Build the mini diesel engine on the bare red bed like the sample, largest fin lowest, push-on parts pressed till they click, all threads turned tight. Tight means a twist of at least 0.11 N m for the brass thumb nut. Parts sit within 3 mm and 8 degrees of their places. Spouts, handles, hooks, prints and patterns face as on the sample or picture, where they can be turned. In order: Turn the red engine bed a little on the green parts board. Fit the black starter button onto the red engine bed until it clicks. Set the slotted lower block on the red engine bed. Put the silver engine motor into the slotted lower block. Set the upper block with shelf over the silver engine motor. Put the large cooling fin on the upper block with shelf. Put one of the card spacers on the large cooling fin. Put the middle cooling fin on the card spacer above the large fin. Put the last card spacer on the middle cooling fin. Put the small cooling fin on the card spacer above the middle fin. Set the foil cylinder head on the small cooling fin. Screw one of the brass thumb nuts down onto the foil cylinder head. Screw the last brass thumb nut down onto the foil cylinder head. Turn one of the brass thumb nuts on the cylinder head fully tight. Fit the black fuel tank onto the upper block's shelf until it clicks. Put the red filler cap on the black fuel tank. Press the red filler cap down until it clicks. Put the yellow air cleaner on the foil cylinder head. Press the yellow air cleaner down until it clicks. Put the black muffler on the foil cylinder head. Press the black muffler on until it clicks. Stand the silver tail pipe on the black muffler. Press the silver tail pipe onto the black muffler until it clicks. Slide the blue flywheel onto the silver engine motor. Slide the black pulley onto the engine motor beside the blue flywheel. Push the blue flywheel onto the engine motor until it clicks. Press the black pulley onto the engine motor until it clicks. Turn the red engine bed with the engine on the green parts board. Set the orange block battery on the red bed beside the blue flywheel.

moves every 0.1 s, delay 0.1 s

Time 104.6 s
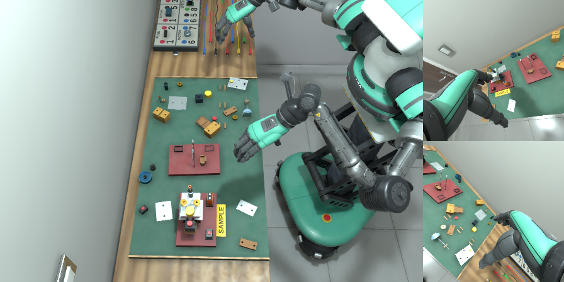C556 R518718511499600500403499476096t515488623i521606624m504606625r487607622l472604602e573722576 L529720395501600500597499524096t515512623i521394624m504394625r487393622l472396602e608720360

hold
R500500499
R501501496498500499500
R501502491495500499500
R501504485492500498500e501501501
R503505479489500496500e500501500
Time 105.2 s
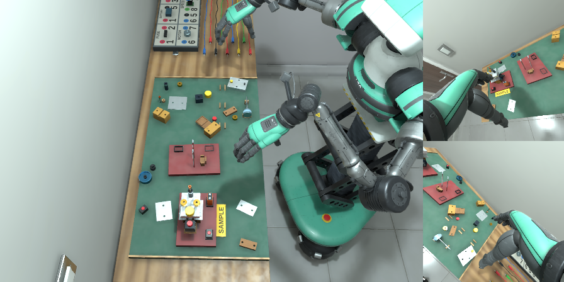C556 R518719508500600495403499476096t515488623i521606624m504606625r487607622l472604602e573723576 L529720395501600500597499524096t515512623i521394624m504394625r487393622l472396602e608720360

R504506474485500494500e500502499
R506507468481501492500e500505499
R509506463478502489500e500505499
R512505458475503486500e500505499
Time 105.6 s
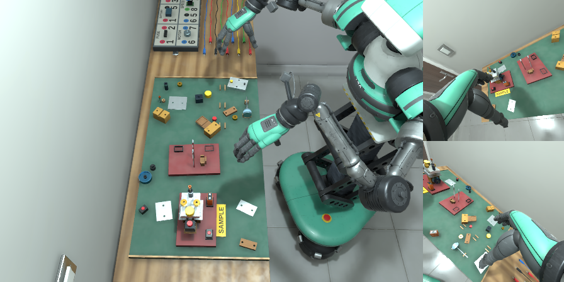C556 R520721496510596473403503477096t515488623i521606624m504606625r487607622l472604602e573724575 L529720395501600500597499524096t515512623i521394624m504394625r487393622l472396602e608720360

R514502455472504483500e500506498
R516499453469505479500e501507499
R518495453467506473500e501508499
R518489455466508468500e501508499
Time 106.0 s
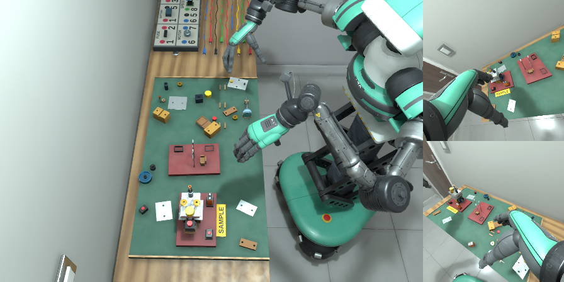C556 R527721475529572438405520478096t515488623i521606624m504606625r487607622l472604602e573727574 L529720395501600500597499524096t515512623i521394624m504394625r487393622l472396602e608720360

R516484458464510462500e501509498
R512480462463511457500e502510499
R506478468463512451500e502510499
R497476475464513445500e502510498
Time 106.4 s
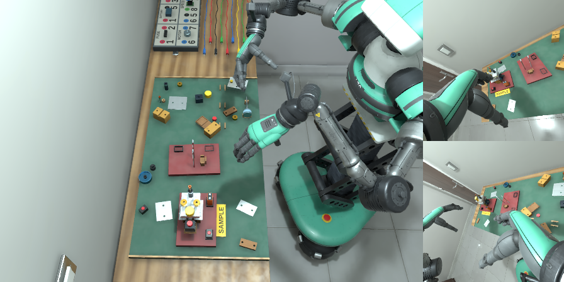C556 R533712457543511410422556470096t515488623i521606624m504606625r487607622l472604602e573731573 L529720395501600500597499524096t515512623i521394624m504394625r487393622l472396602e608720360

R487478483464513439500e502511498
R476483490464514435500e502511498
R469488496465513434500e501511497
R468486499465511437500e498507494
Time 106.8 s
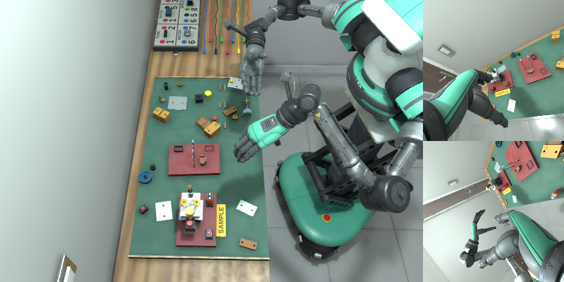C556 R525701451503442419477579443096t515488623i521606624m504606625r487607622l472604602e573735572 L529720395501600500597499524096t515512623i521394624m504394625r487393622l472396602e608720360

R471484500464509441500e495504492
R475485500463507443500e493502490
R480490500463505445500e491501488
R485494500462502447500e490499488
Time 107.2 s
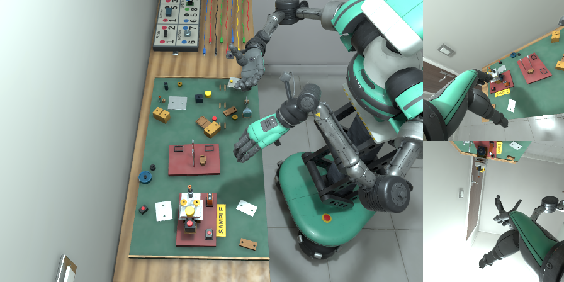C556 R511694453439434457523538410096t515488623i521606624m504606625r487607622l472604602e571736568 L529720395501600500597499524096t515512623i521394624m504394625r487393622l472396602e608720360

R487503500463501447500e490498488
R490508500462501449500e490497487
R491512502461502451500e490496486
R485507508463507454500e489492486
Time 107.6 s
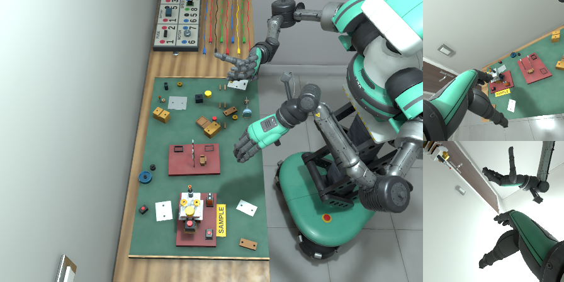C556 R504698454404479483523467409096t515488623i521606624m504606625r487607622l472604602e567735563 L529720395501600500597499524096t515512623i521394624m504394625r487393622l472396602e608720360

R474495518471513461500e487485486
R468485525481516469500e487479488
R472483527488516473500e488478490
R480483525492513475500e490477490
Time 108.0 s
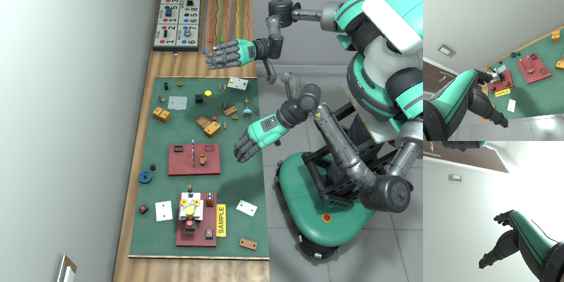C556 R494698462404527499482432429096t515488623i521606624m504606625r487607622l472604602e562728558 L529720395501600500597499524096t515512623i521394624m504394625r487393622l472396602e608720360

R490485521494510475500e492477491
R498488517495508476500e493477492
R505492513495506476500e494479492
R508504512495505475500e497483496
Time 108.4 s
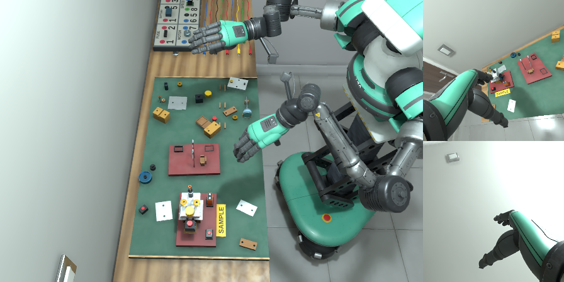C556 R491694470420559507449439439096t515488623i521606624m504606625r487607622l472604602e559719555 L529720395501600500597499524096t515512623i521394624m504394625r487393622l472396602e608721360

R509520514494506472500e500488501
R509538517493508470500e503495507
R510548519492510470500e505500511
R511548519492512471500e506501513
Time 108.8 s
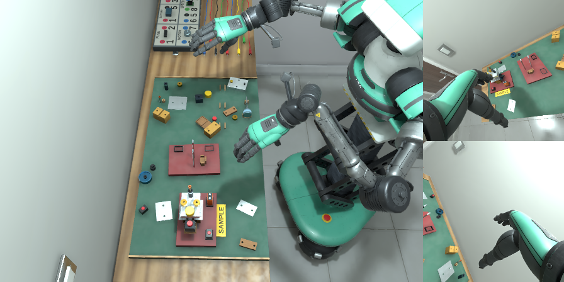C556 R496705476450586506423459450096t515488623i521606624m504606625r487607622l472604602e560716557 L529720395501600500597499524096t515512623i521394624m504394625r487393622l472396602e608720360

R512543518493512474500e505501510
R513535516495512477500e505501510
R513529514496510481500e504501507 L501499500
R512522511497509485500e503501505
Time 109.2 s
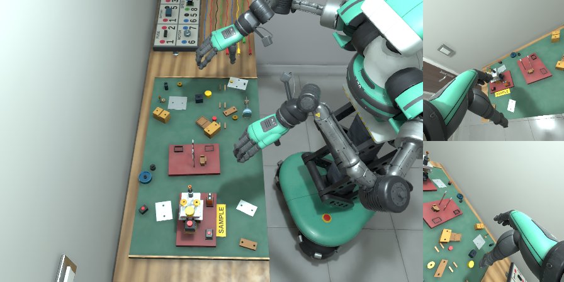C556 R502723482484599502407486467096t515488623i521606624m504606625r487607622l472604602e562717561 L529720395501600500597499524096t515512623i521394624m504394625r487393622l472396602e608720360

R509516509498507488500e503501505
R506511506499505492500
R503506503499502495500
R502503501500501498500
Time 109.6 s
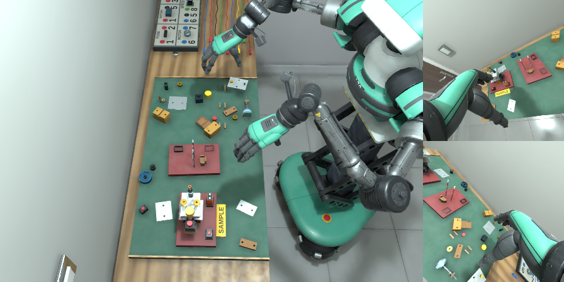C556 R506730486499600500403499476096t515488623i521606624m504606625r487607622l472604602e563717563 L529720396501600500597499524096t515512623i521394624m504394625r487393622l472396602e608720360

hold
hold
hold
R500499500
hold
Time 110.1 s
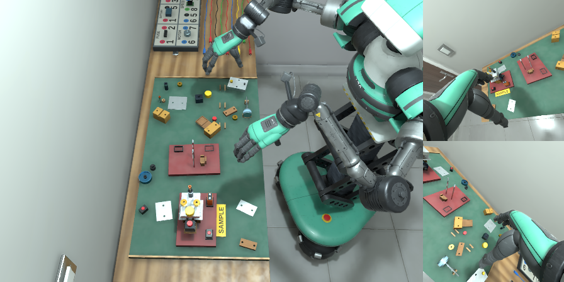C556 R506730486500600500403500477096t515488623i521606624m504606625r487607622l472604602e563717562 L529720395501600500597499524096t515512623i521394624m504394625r487393622l472396602e608720360

R500498500
hold
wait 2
L500496500
L500492500
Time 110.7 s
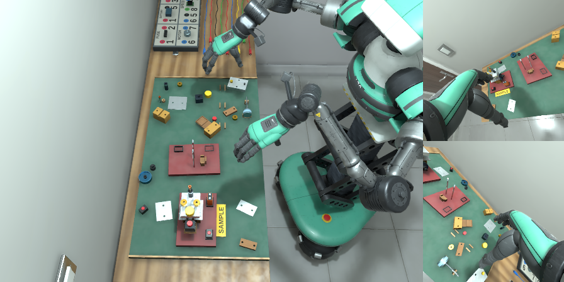C556 R506729486500600500403500476096t515488623i521606624m504606625r487607622l472604602e562717562 L529720395501600500597499524096t515512623i521394624m504394625r487393622l472396602e608720360

L500490500
L501491500
hold
L500497500
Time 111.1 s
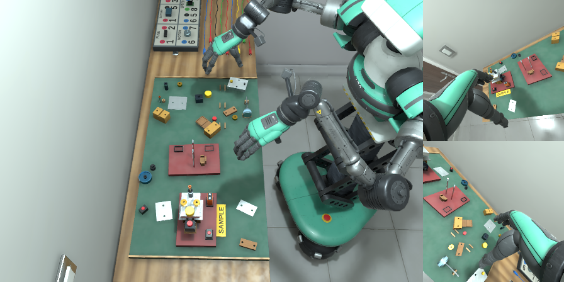C556 R506729486500600500403500476096t515488623i521606624m504606625r487607622l472604602e562717562 L529716395501600500597499524096t515512623i521394624m504394625r487393622l472396602e607718361

hold
hold
hold
B504506495
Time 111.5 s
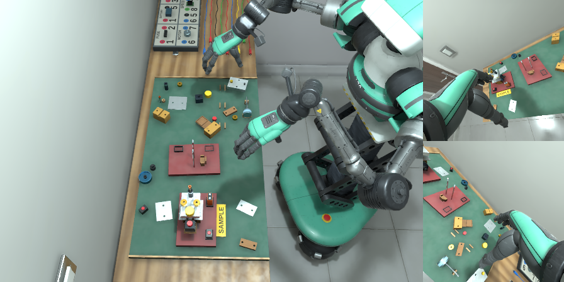C556 R506729486500600500403500476096t515488623i521606624m504606625r487607622l472604602e562717562 L529716395501600500597499524096t515512623i521394624m504394625r487393622l472396602e606718361

B511516486
B520527475
B528536466
B534543460
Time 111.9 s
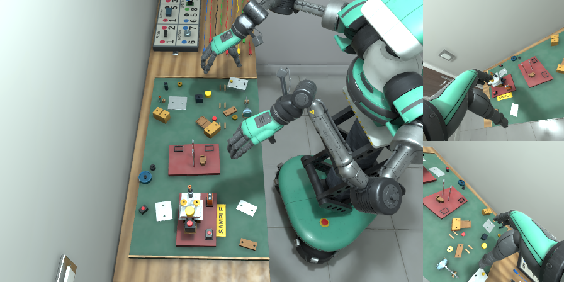C556 R503729484500600500402500483096t515488623i521606624m504606625r487607622l472604602e563717557 L520715393501600499598499518096t515512623i521394624m504394625r487393622l472396602e595718353

B537547456
B538548454
B536545456
B532540461
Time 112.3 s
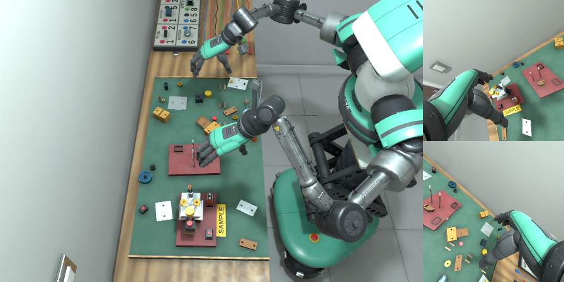C556 R494729480500600500400500495096t515488623i521606624m504606625r487607622l472604602e564717545 L499716387501600500600499505096t515512623i521394624m504394625r487393622l472396602e569718339

B525533468
B518524477
R503499503 L503498503 B510513488
hold
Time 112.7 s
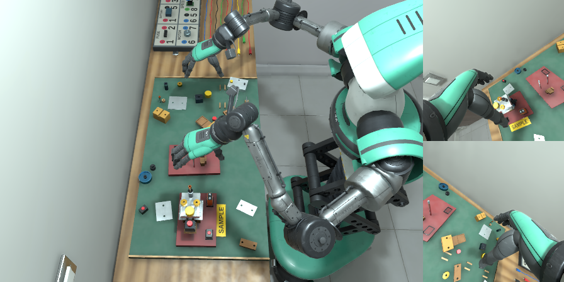C556 R489730478500600501400500502096t515488623i521606624m504606625r487607622l472604602e563717539 L487717385501600500600499498096t515512623i521394624m504394625r487393622l472396602e554718332

hold
hold
hold
hold
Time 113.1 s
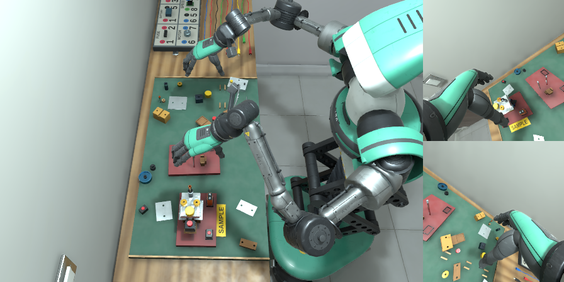C556 R490729480500600500400500502096t515488623i521606624m504606625r487607622l472604602e564717539 L489716387501600499600499498096t515512623i521394624m504394625r487393622l472396602e554718333

hold
hold
hold
R501500501 L501500501
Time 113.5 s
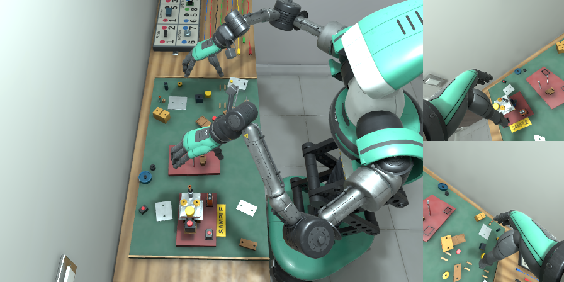C556 R490730479500600500400500502096t515488623i521606624m504606625r487607622l472604602e563717539 L488716386501600500600499498096t515512623i521394624m504394625r487393622l472396602e554718332

R500506500e496514497 L500506500e496511503
R499515499e492530494 L498516499e492525507
R498526499500500499500e490542493 L498526500500500499500e490536508
R497529500e491543494 L497529500500500499500e491538507
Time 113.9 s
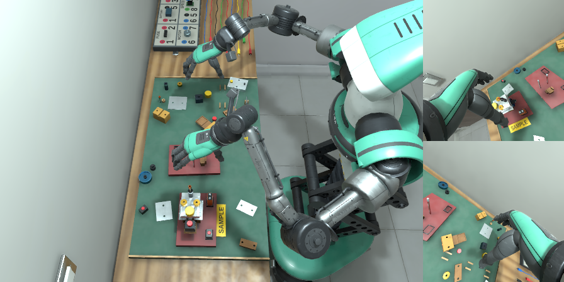C556 R489735479500600500400500502096t515488623i521606624m504606625r487607622l472604602e561727537 L488722386501600500600499498096t515512623i521394624m504394625r487393622l472396602e552727334

R499527500e491541495 L499527500e491536505
R501522500e491537496 L501523500e490533505
R501520500e490535496 L501520500e490531505
R501520500e490535495 L501520500e490531505
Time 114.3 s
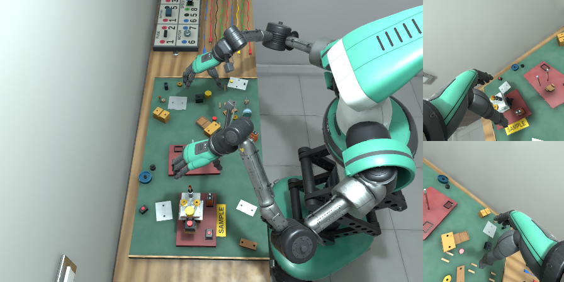C556 R489746479501600500400501502096t515488623i521606624m504606625r487607622l472604602e558743536 L487733386502600500600498498096t515512623i521394624m504394625r487393622l472396602e548742336

R501519499e489535494 L501519500e490528504
R501513500e487533493 L502514500e490522501
R502504500500500501500e488524492 L503504500500500501500e492510500
R502498500e493511494
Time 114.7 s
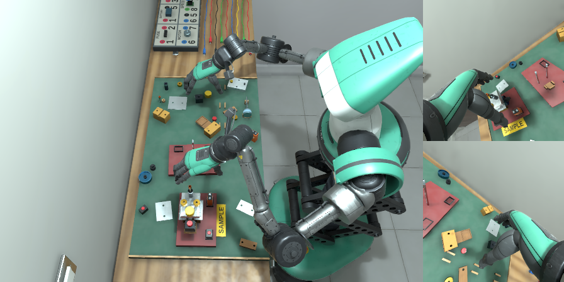C556 R489753479500600500400500503096t515488623i521606624m504606625r487607622l472604602e553757533 L488739386502600500600498498096t515512623i521394624m504394625r487393622l472396602e544751337

L502496500
hold
hold
R499501500
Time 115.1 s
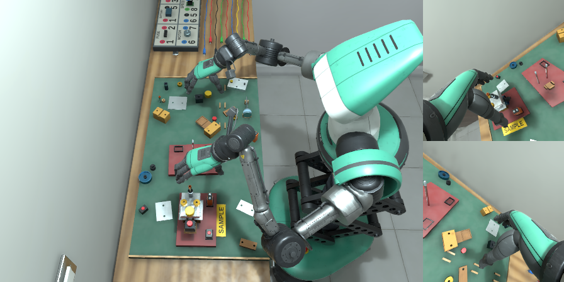C556 R490751479500600500400500502096t515488623i521606624m504606625r487607622l472604602e553757532 L488738386501600500600499498096t515512623i521394624m504394625r487393622l472396602e544750337

Lt511493502i500495498m500498500
Lt543468499i502485493m500490498r500495498l499499499
Lt559437483i504470481m500476494r498486495l496494496
Lt545415463i505471479m500462483r496472485l492487490
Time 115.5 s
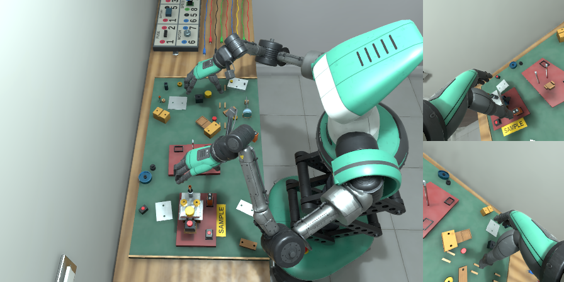C556 R490751479500600500400500502096t515488623i521606624m504606625r487607622l472604602e553757532 L488738386501600500600499498088t557483622i523379617m504382623r487387620l471396602e544750337

Lt501414453i504477479m500466480r496470480l491485487
Lt483445467i502490489m501483488l492488488
Lt483476487i501497497m501492492r499493494l495493492
Lt492495499i498504504m500501500
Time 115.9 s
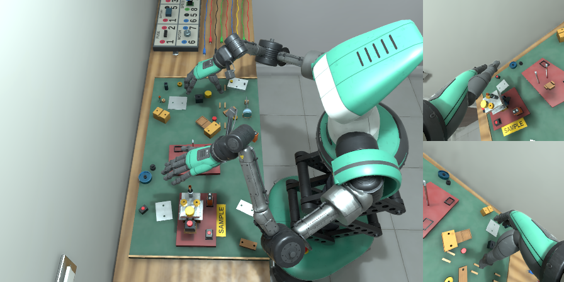C556 R490751479500600500400500502096t515488623i521606624m504606625r487607622l472604602e553757532 L488738386501600500600499498031t563401577i526360601m505350606r483358601l462382591e544750337

Lt495509507i492531522m499533519r500518513l499500499
Lt489523512i491565527m499584512r503563518l503531514
Lt479537509i494575519m501597478r506594487l512569503
Lt468544497i498557504m503568455r506578454l516574472
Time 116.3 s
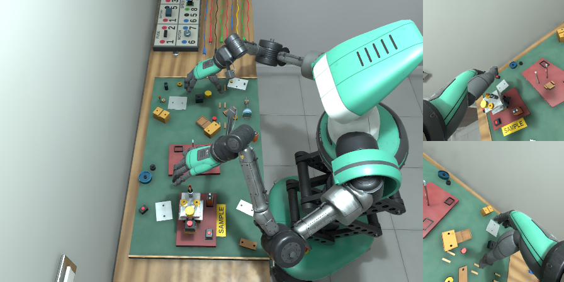C556 R490751479500600500400500502096t515488623i521606624m504606625r487607622l472604602e553757532 L488738386501600500600499498000t549421589i517418629m504431616r486423618l467416605e544750337

Lt473534492i499530497m502526462r504537452l511546456
Li500514497l507513470
Lt493506497m500502493r501502492l503501490
Lt498502499i501505498m500500495r500500495l501500496
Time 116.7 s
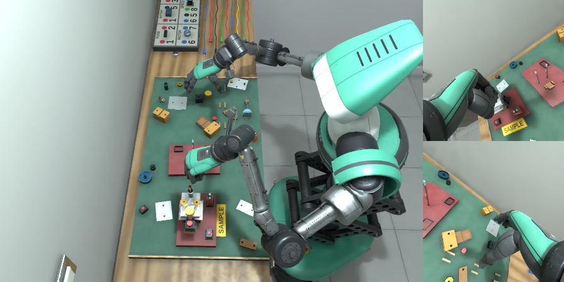C556 R490751479500600500400500502096t515488623i521606624m504606625r487607622l472604602e553757532 L488738386501600500600499498000t522454581i517449625m506457578r490460570l478462563e544750337

Rt511507502i500505498m500502500 Lt499502499
Rt543533499i502515493m500510498r499506498l499501499 Ll500499497
Rt559563483i504530481m500524494r498514495l496506496 Lt499501500i500502499
Rt545585463i505529479m500538483r497528485l492513490
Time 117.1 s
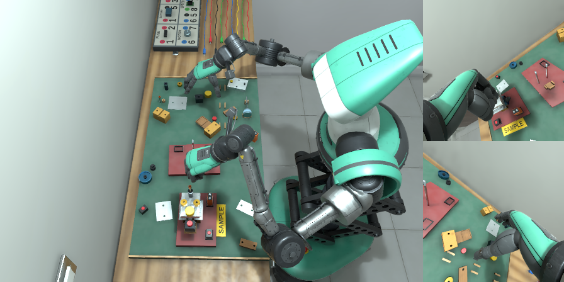C556 R490751479500600500400500502088t557517622i523622617m504618623r487613620l471604602e553757532 L488738386501600500600499498000t521456580i517452624m506457575r490460566l478461559e544750337

Rt501586453i504523479m500534480r496529480l491515487 Li500502500
Rt483555467i502510489m501517488r497520484l492512488
Rt482524487i501503496m501508492r498507494l495507492
Rt492505499i498496505m500499501 Li500499500
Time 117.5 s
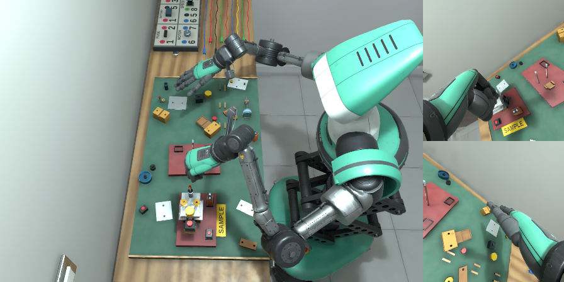C556 R490751479500600500400500502031t563599576i526640601m505650606r483642601l462618591e553757532 L488738386501600500600499498000t521456580i517454624m506457575r490460566l478461559e544750337

Rt495492507i492470521m499473516r500486511l499499499
Rt490477512i491436527m499420514r504435517l503469514
Rt480463509i494425518m502401476r507405487l512431503
Rt469456498i498442504m503427455r506421453l516426472
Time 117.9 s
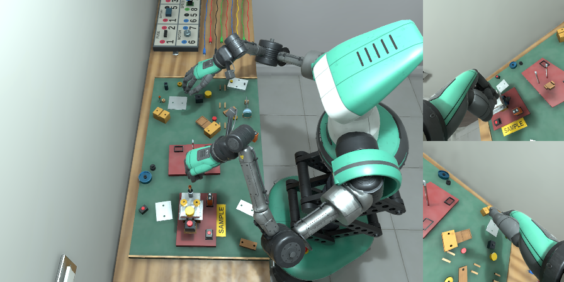C556 R490751479500600500400500502000t549580589i517582629m503572617r486576617l467584605e553757532 L488738386501600500600499498000t521456580i518455624m506457575r490460566l478461559e544750337

Rt473465492r504464450l511454456
Rt484479495i500489498l507487470
Rt493494496i500496499m500499494r500500492l503499490
R500500500t497497498i500495499m500500495l501500496
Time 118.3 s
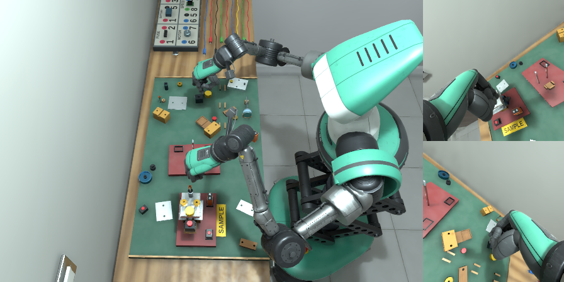C556 R490751479500600500400500502000t523546582i517553626m506543578r490540567l478538563e553757532 L488738386501600500600499498000t521456580i518455624m506457575r490460566l478461559e544750337

R497502496i500495499l500501496e499496499 L503504504e503499496
R491505490500499500500e497492498 L506510509499502500500e505498491
R483509480500498500500t499499500e491493491 L512520517498507501500e510497485
R476513472500497500500 L517529525497513502500e513498481
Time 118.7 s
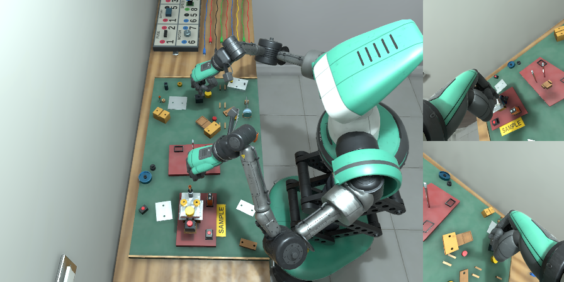C556 R486754475500600500400500501000t521545580i517548624m506543574r490540566l478539559e551755531 L491742390500600498600500494000t521456580i518455624m506457575r490460566l478461559e546750334

R470516464500495500500 L521537531496517502500e513504484
R466518460500494500500 L524542535495520502500
R464519458500494501500 L526545537495522503500
R464521458500494501500 L526546536496522504500
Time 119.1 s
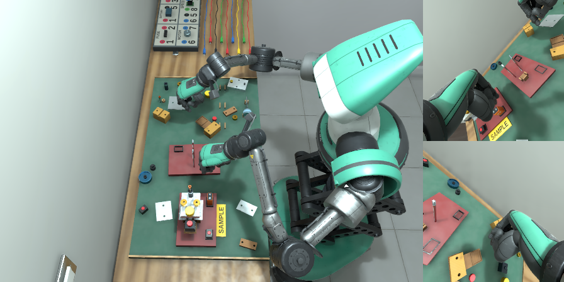C556 R472761459501600500400501494000t521544580i517548624m506543574r490540566l478539559e543755518 L500759403495600492595502468000t521456580i518455624m506457575r490460566l478461559e550754330

R464522458500494501500 L522544531497519504500
R464523458500494502500 L518540525498514503500
R469524463500495502500 L511533516499508501500
R475523470 L506524507
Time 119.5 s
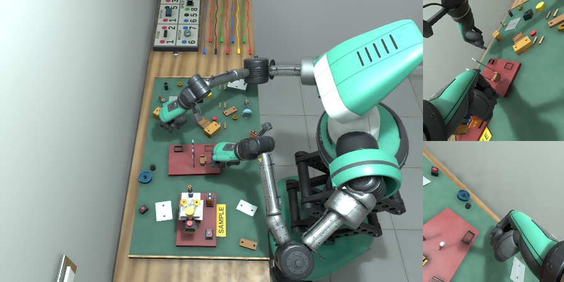C556 R458770443500600501401501486000t521544580i517548624m506543574r490540566l478539559e538755502 L507776413489599489586504449000t521456580i518455624m506457575r490460566l478461559e553762330

R484521481500498501500 L502513502
R492518491
R498512498499500501500
hold
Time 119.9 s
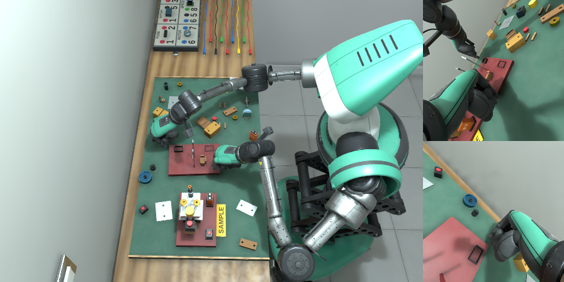C556 R454778438500600501401500484000t521544580i517548624m506543574r490540566l478539559e537756497 L508779414490599490585504448000t521456580i518455624m506457575r490460566l478461559e555763330

hold
hold
hold
R499501501502504495500 L498502503500501501500
R498504503504508492500 L496506506
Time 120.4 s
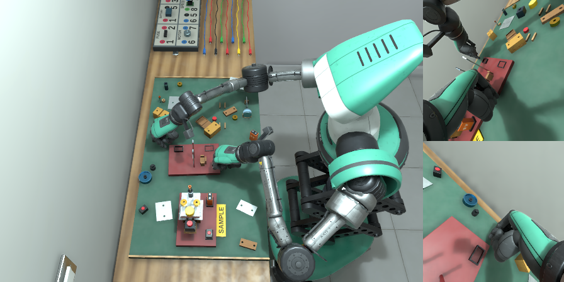C556 R454778438500600501401500485000t521544580i517548624m506543574r490540566l478539559e537756496 L507779414489599490585504448000t521456580i518455624m506457575r490460566l478461559e554763330

R499507501504507493500 L497509504
R500510501 L499510501
R502509500 L499509500
R503507501 L498507500
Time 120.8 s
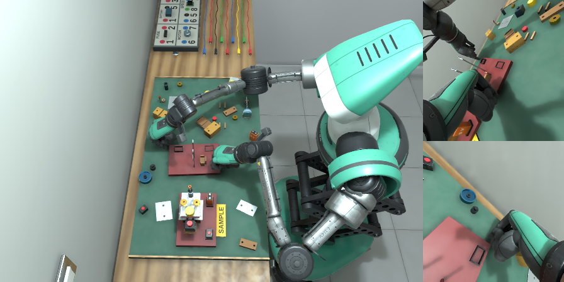C556 R454781439508600505401509493000t521544580i517548624m506543574r490540566l478539559e536755493 L506783415489599490585504447000t521456580i518455624m506457575r490460566l478461559e555765330

R504504500 L496504500
R505502500 L496502499
R505500502 L496500498i500498501
R504500504 L497500496i499498501
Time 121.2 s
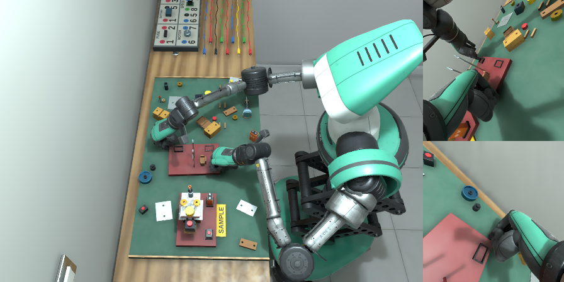C556 R455783439508600505401508493000t521544580i517548624m506543574r490540566l478539559e537756494 L505784415489599490585504447000t521456580i518456623m506457575r490460566l478461559e555766330

R503500505i500501500 L497500494i499497501
R503500505 L497500494i499495502
R502500503i500498500e500499506 L497499496i499493503
Re500498504 Li498490503
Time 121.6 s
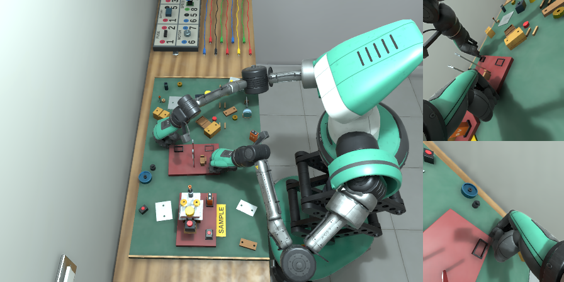C556 R457783441508600505401508493000t521544580i517551625m506543574r490540566l478539559e537757497 L505784414489599490585504447000t521456580i518459622m506457575r490460566l478461559e556765329

Ri501495499 Li498491503
hold
Ri501494498 L497499498i498491503
R502500502 L496499496i498490503
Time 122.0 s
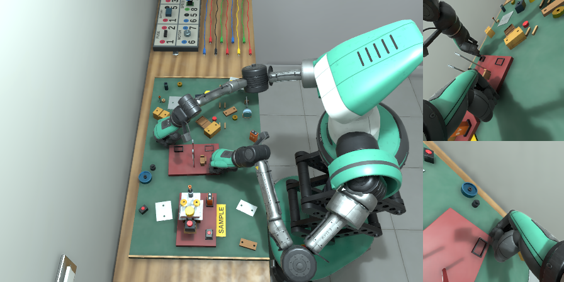C556 R457783441508600505401508492000t521544580i517551625m506543574r490540566l478539559e537756497 L505785414489599490585504447000t521457580i518458622m506457575r490460566l478461559e556765329

R504500504i501494498 L495499494
R506501507i501495498 L493499491i498489504
R509501509i501494498 L492499489i498488504e505494492
R511501510 L491499488
